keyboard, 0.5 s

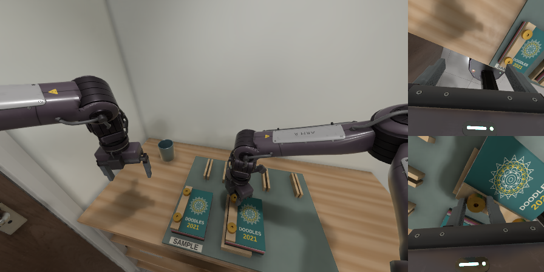R 124 554 327, 0 100 0, 38 0 -92, 37. L -243 396 314, 0 100 0, 99 0 11, 110. Base. Camera 659, 0 60 80, 100 0 0

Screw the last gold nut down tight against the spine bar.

R> d1 r1 q60
